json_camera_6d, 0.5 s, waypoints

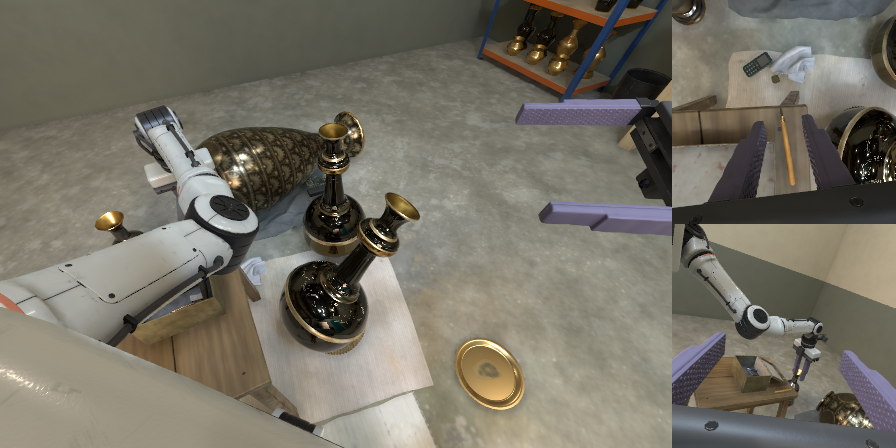R 222 -71 323, -99 -6 14, 12 -86 49, 128. L -341 -40 764, -8 53 84, 87 -38 32, 40. Head 20 50. Camera 1107, 0 -64 -76
{"right": {"position": [0.222, -0.071, 0.323], "rotation": [-0.093, -0.502, -0.860, 0.121, -0.863, 0.491], "gripper": 0.128}, "left": {"position": [-0.341, -0.040, 0.764], "rotation": [-0.492, -0.757, 0.431, 0.867, -0.380, 0.321], "gripper": 0.040}, "head": [0.352, 0.871]}

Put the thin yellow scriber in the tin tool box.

{"right": {"position": [0.222, -0.071, 0.323], "rotation": [-0.093, -0.501, -0.860, 0.121, -0.863, 0.490], "gripper": 0.128}, "left": {"position": [-0.347, 0.008, 0.822], "rotation": [-0.499, -0.742, 0.447, 0.864, -0.384, 0.327], "gripper": 0.025}, "head": [0.352, 0.871]}
